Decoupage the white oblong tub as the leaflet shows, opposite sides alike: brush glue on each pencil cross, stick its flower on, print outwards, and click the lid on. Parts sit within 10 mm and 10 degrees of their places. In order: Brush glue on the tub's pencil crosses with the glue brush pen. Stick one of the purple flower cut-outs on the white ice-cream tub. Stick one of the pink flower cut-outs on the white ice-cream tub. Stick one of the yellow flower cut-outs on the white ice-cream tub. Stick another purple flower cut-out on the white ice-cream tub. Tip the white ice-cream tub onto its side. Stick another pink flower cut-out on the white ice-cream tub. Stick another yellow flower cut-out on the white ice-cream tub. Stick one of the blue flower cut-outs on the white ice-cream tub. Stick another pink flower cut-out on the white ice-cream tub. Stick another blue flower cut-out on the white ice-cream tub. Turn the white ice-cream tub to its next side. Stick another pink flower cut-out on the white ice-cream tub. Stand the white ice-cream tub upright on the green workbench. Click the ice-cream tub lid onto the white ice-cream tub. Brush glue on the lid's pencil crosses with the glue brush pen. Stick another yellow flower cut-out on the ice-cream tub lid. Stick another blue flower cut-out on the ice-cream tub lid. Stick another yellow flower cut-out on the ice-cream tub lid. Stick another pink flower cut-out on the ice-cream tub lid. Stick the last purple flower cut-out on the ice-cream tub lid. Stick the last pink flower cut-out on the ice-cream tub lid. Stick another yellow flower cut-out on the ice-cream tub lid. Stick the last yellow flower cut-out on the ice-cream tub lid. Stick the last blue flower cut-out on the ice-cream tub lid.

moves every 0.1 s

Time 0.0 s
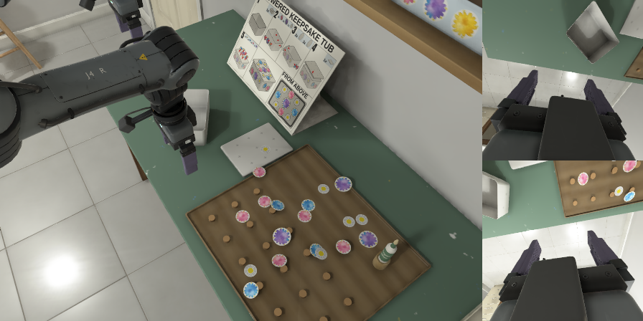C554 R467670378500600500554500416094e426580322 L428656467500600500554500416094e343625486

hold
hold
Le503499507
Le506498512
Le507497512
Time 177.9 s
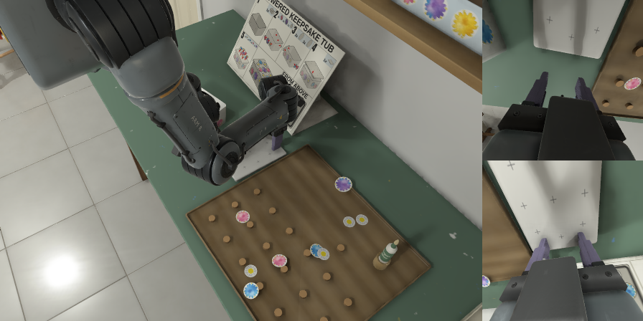C554 R523729436500600500446500584058e487651363 L478721409500600500553500415056e403653454

R488501492e488504490
R488501492
R489501493
R494501496
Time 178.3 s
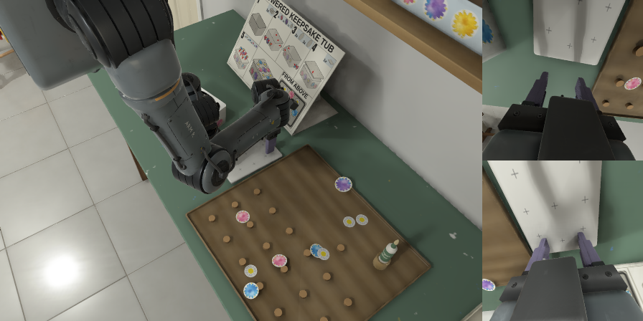C554 R518729433500600500446500584058e482653359 L478721409500600500553500415056e403654454

R498499499
R500494500
R506490504
R520493513
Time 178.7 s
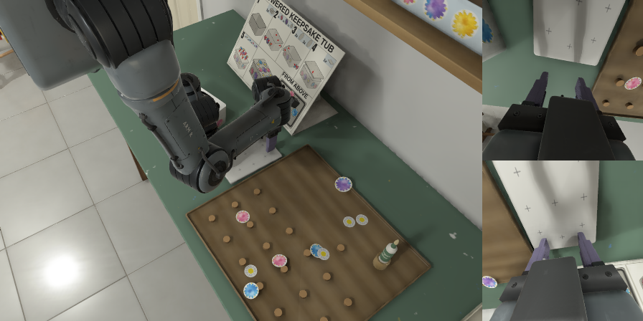C554 R520727435500600500446500584058e481653360 L478721408500600500553500415056e403654454

R526496517
R516498510
R503500502
hold
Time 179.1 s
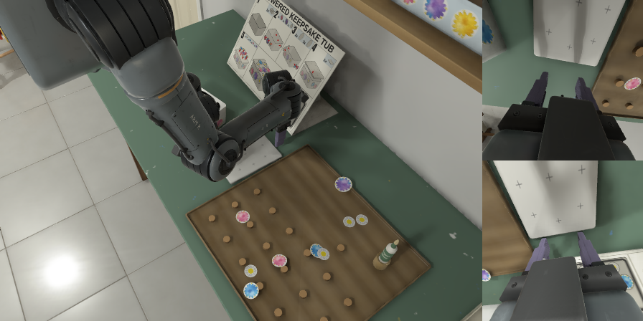C554 R525726438499600500446500584058e486651366 L478721409500600500553500415056e403654454

hold
hold
R502505502 L502512501500499500500
R504510503 L503523501
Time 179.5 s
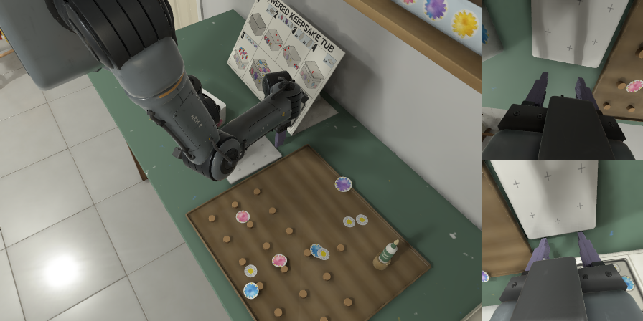C554 R526728439500600500446500584058e487651366 L478725409500600500554500416056e404653455

R504510502 L504522502
R501508500 L502515500e510498505
R500505499 L499508499
hold
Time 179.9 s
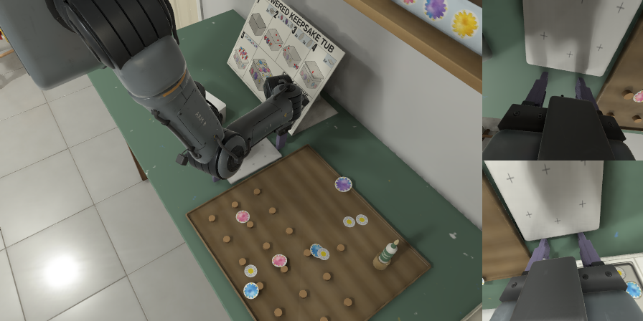C554 R527731439500600500446500584058e490650366 L479731409500600500554500416056e409653457

hold
L500500500
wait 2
R499500501
hold
R499500501
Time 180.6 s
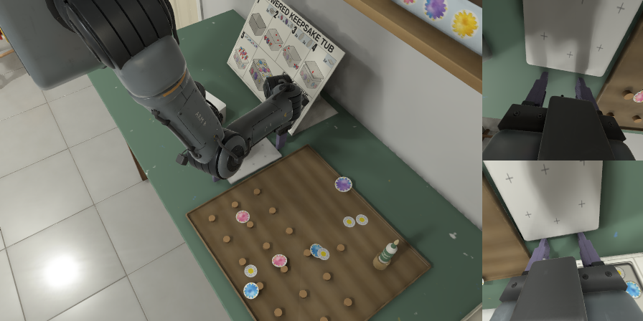C554 R527731439500600500446500584058e490650366 L479731409500600500554500416056e408653457

hold
hold
hold
Le495501496
Le490502493
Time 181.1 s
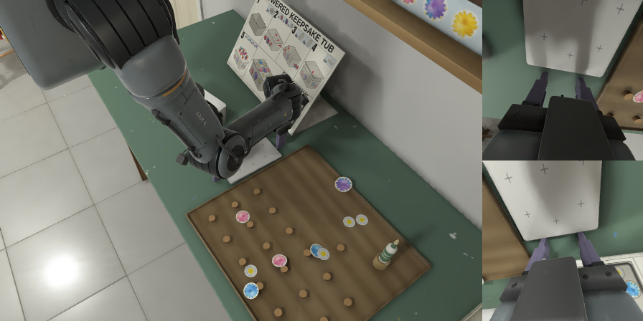C554 R527731439500600500446500584058e490650366 L479731409500600500554500416056e407653456

Le490502493
R500500500 Le491501493
Le492501493
Le493501492
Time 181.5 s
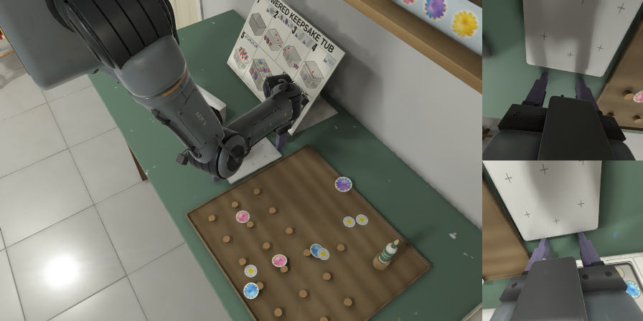C554 R527731439500600500446500584058e490650366 L479731409500600500554500416056e403653453

Le494500492
R499500499 L501500500
R495500498 L504500502
R493500497 L505500504500499500500
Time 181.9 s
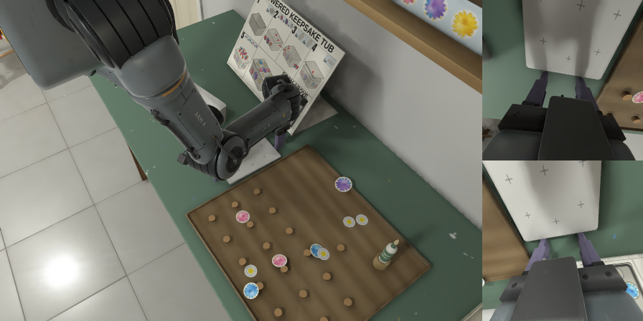C554 R526731439500600500446500584058e489650366 L480731409500600500554500416056e402653450

L503500502500499500500
R498499498 L502498501
R498493498 L502493501
R497488497 L500487502
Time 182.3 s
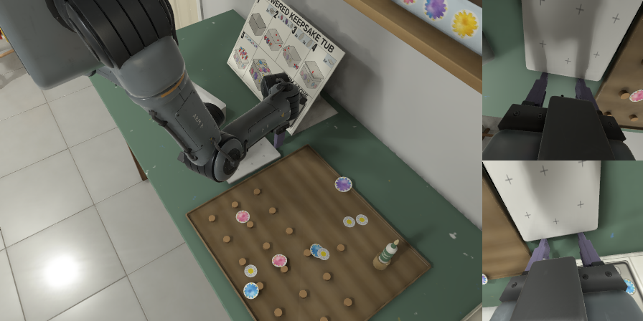C554 R525728439500600501446500584058e488651365 L480729409500600500554500416056e402653450

R493485494499503501500 L494483501500503500500
R489483488499506501497 L487481501500506500500
R485484483500509500500 L481482500501508499500
R483486480499510500500 L478484500501510499500
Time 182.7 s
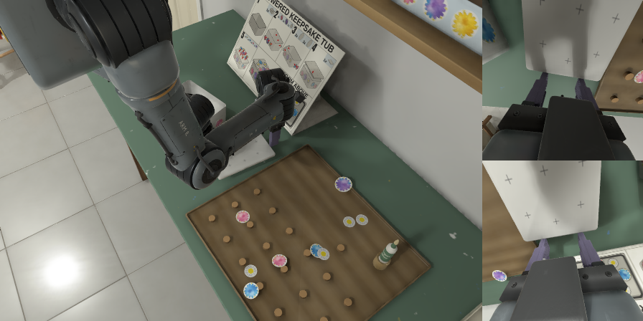C554 R522721435501600501454499589058e479653362 L474722409500600500547500411056e396654453

R482486479499511501500 L478484500500511500500
R482486480499511501500 L479484501500510500500
R481486479499511501500 L480484500500511499500
R481486480499511501500 L480485501500511499500
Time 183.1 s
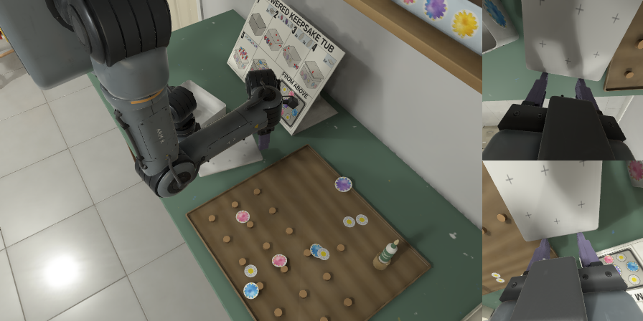C554 R515714426501600501469500595055e464654359 L464715409499600500531500405056e388654458

R481487482499511502500 L481485503500511499500
R482488484500511502500e468497493 L482486505500511499500
R482489486500511501500e473497490 L484487507500511499500
R482490489499511501500 L485488509500510500500e485498512
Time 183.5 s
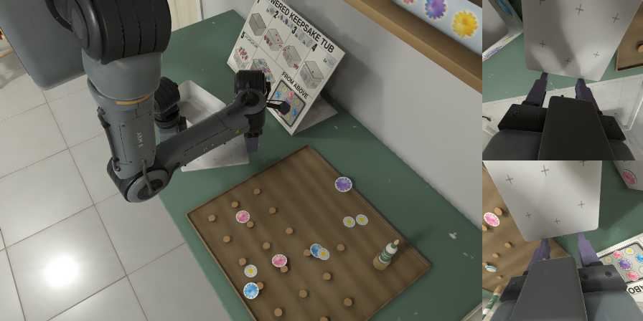C554 R507708418501600501488500599055e451653355 L454708411499600500512500401056e380653462

R483491494499511501500 L487489514500511499500e485497512
R484492497500511501500 L489490517500511499500
R485494499500511501500 L490492519500510499500
R486495502500511501500 L492493522500511499500
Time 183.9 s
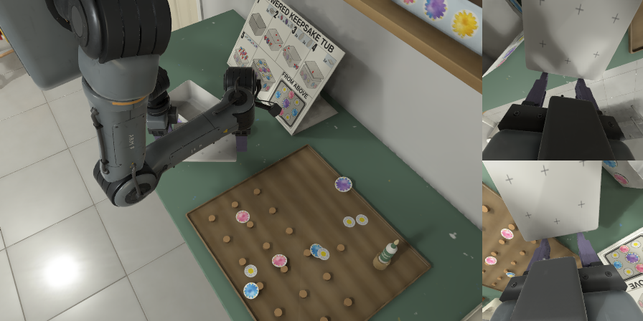C554 R501704417501600500504500600055e445652352 L448705419499600500496500400056e372652465

R487496506500511501500 L494495526500511499500
R487497509500511501500 L495496528500510499500
R488498513500511501500 L496497531500511499500
R488499516500511501500 L498498534500511499500
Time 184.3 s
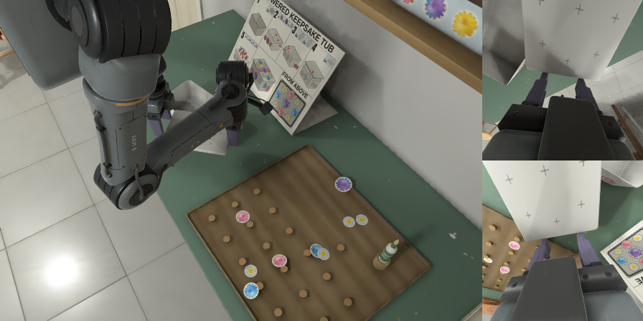C554 R497703420501600500519500598055e446652351 L445703430499600500481500402056e362649465

R489500517500511501500 L500498535500510499500
R489501517500511501500 L500499534500510499500
R488500518501511501500 L501499535500511498500
R487500519501511501500 L501499535501511498500
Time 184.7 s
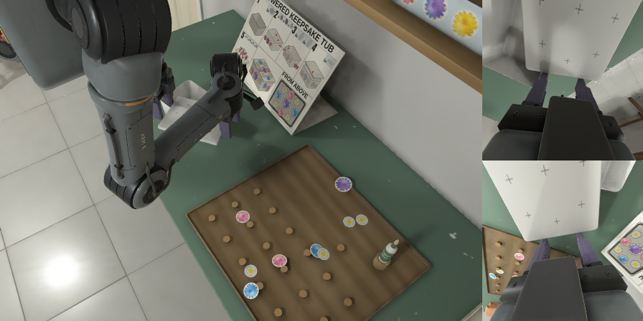C554 R493703428501600500538500593055e450653352 L443703448499600500462499407056e354646456

R487500519500511501500 L501499535501510499500
R487500519500511501500 L502499535500510499500
R487500519501511502500 L502499534500511498500
R486500520501511502500 L502499534500511498500
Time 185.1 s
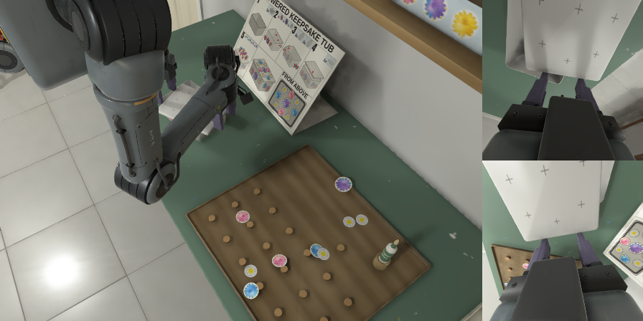C554 R489703435501600500551500586055e455654355 L443703462499600500449499414056e355646445

R485500521501510501500 L502499534501510499500
R486499521501510501500 L503499533501510499500
R485500521501511501500 L503499533500511499500
R486500518501510501500 L502500528500509499500
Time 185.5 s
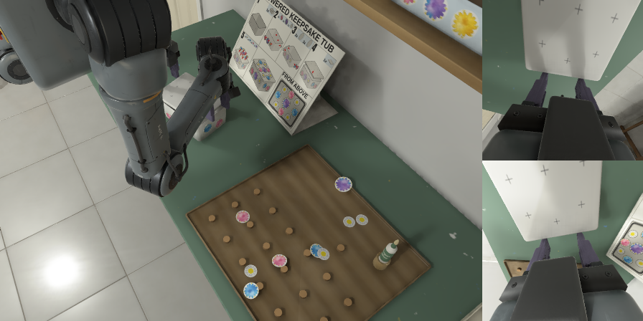C554 R483703444501600499566500575055e459654359 L443703479499600500434499425056e364647436

R491499511 L502500514500505499500
R495499505
hold
hold
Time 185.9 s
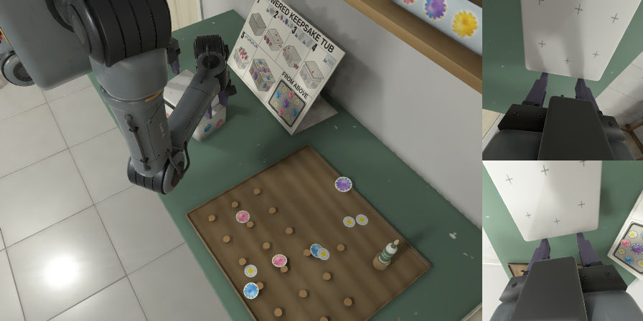C554 R482703445501600500568500574055e459654360 L443703481499600500432499426056e366648435

L503499499
R497501503 L503501499500500498500
R496506502501501499500 L502508499500501497500
R494510502501502497500 L501513499500502496500
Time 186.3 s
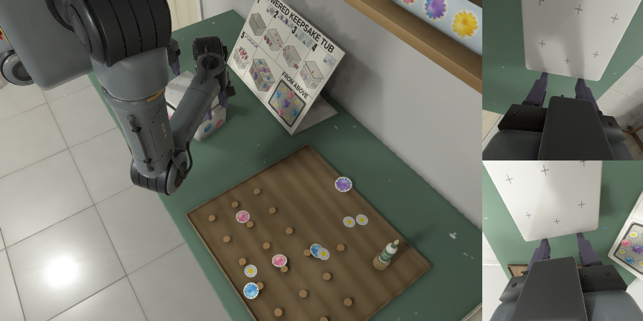C554 R482704445502600500568499573055e461654359 L443705482500600501432501427056e366648435

R494510502501502497500 L501514499500502495500
R495508502 L502512499500501496500
R496507502 L502509498
R498505502501500500500 L503506498
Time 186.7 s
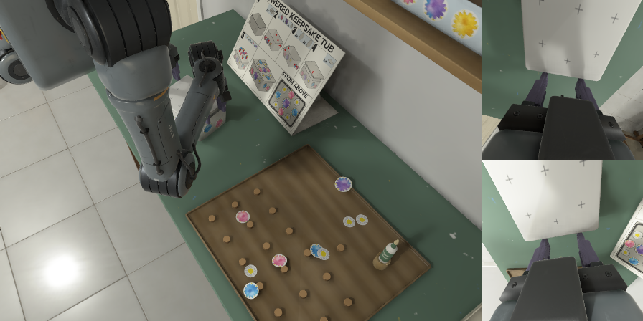C554 R481709445505600500570496572055e465655357 L442710482504600501431504428056e363647436

R498503503 L503503498
R498502503
R497501502 L502501498
R498500502 L503501498
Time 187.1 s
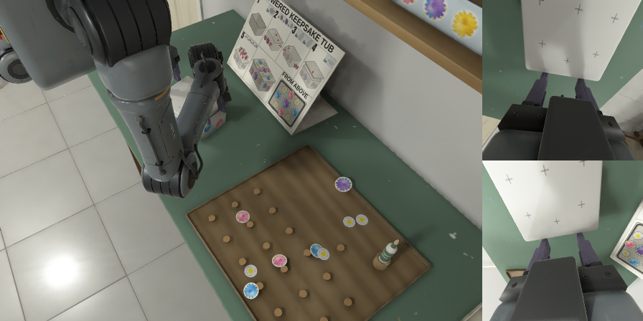C554 R481709445506600500569496572055e466654357 L442711482504600501431504428056e363647437

R500500502 L505500498
R503500502 L508499498
R504500502 L509500498
R502501502501500501500 L507500498
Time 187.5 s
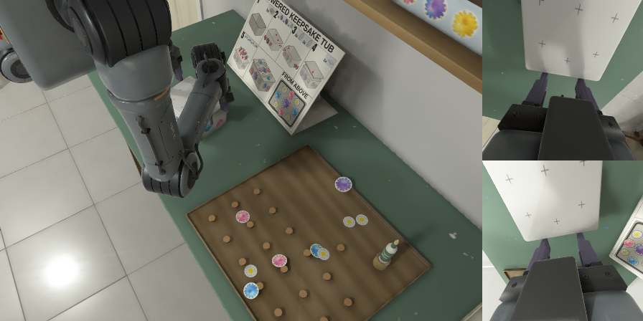C554 R483709445506600500570496572055e467654357 L444711482504600501431504428056e364648438

R500503502501500503500 L505500498499500501500
R498504502500500504500 L503501498499500502500
R497505502500500504500 L502501498499500502500
R497505502500500503500 L502502498499500502500
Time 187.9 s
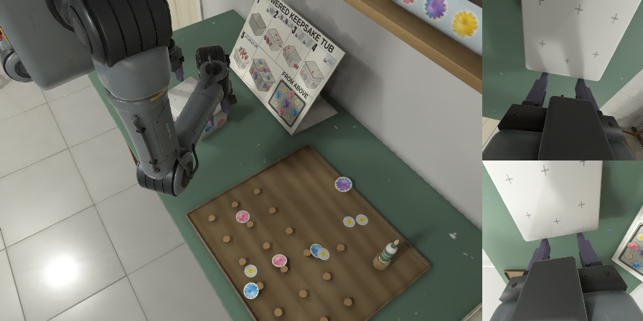C554 R483711445502600500570499572055e464654358 L445711482501600501430501428056e365649440

R498504502 L502502497
R498502503501500501500 L502501498
L502501498
R497501502501500501500
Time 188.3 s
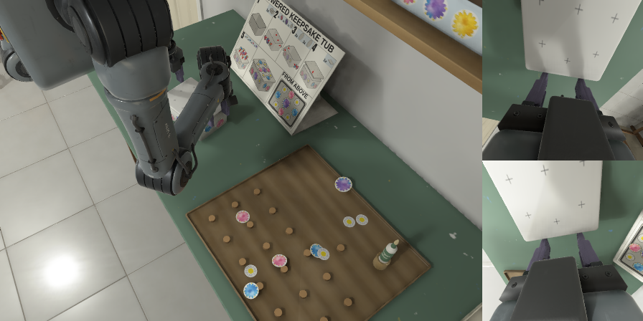C554 R483712445501600499570500572055e463654359 L445712482500600501430500428056e366649440

hold
hold
R500501499 L499501500
R503500497 L497500502
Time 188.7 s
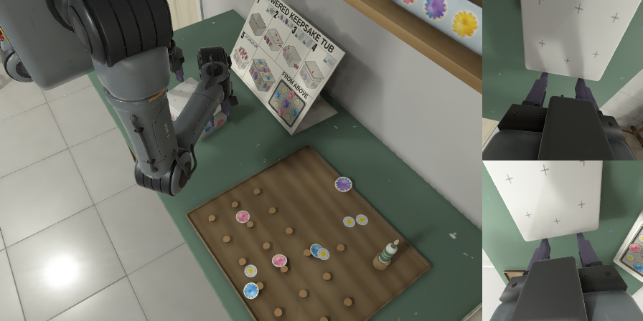C554 R483712445500600500570500572055e463654359 L444712482500600500430500428056e366649440

R503494496 L496494502
R499489499 L499488499
R488491509 L509491489
R480496518 L518496481
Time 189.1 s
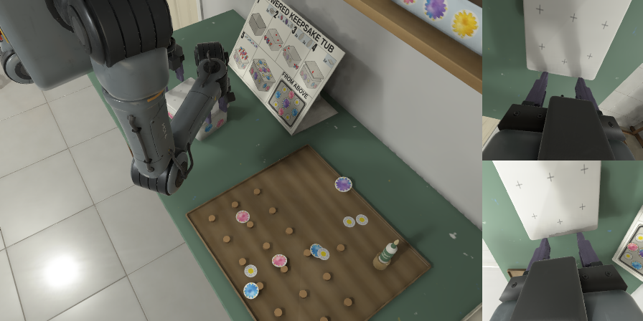C554 R480709447500600500570500572055e461654359 L446709479500600500430500428056e366649438

R483500518 L517500485
R490503511 L511503491
R496506504 L505506495
R498506501 L501507498
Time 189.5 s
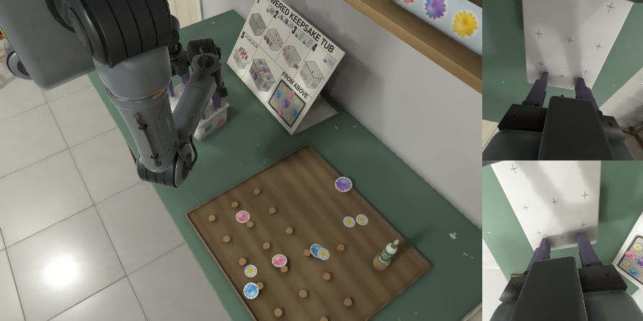C554 R476710451500600500570500572055e463654363 L450710476500600500430500428056e367650443

R500504500 L500504500
hold
hold
R500503500 L500503500
R500505500 L500505500
R500506500 L500507500
R500507500 L500508500
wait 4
R500510499 L500510499
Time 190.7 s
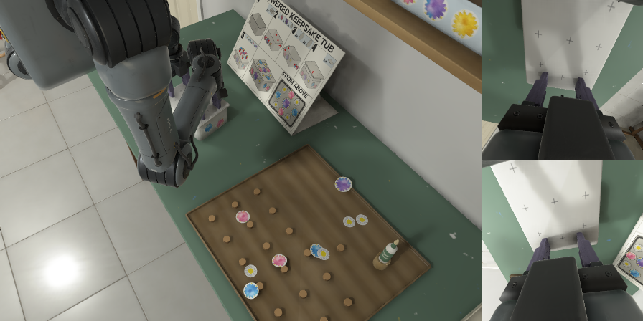C554 R476711451500600500570500572055e463654363 L451711476500600500430500428056e367650443

R500512499 L500512499
L500513499
hold
hold
R499504499 L499504499
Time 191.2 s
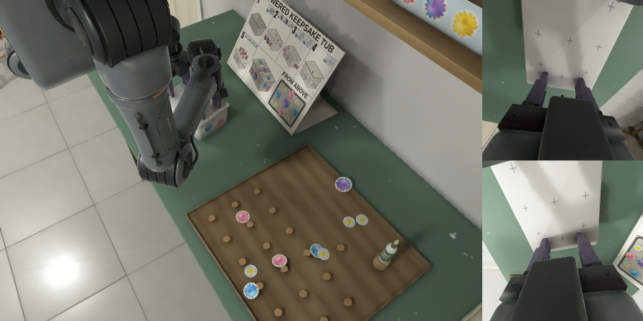C554 R476711451500600500570500572055e464654363 L451711476500600500430500428056e367650444

R499495499 L499495499
R500483499 L500484499
R500475500 L500475500
R500484500 L500483501
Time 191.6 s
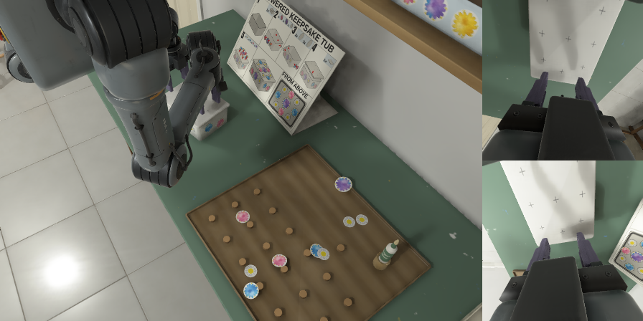C554 R476703451500600500570500572055e460654364 L451703476501600500430501428056e368650440

R500495500
hold
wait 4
R501501500
hold
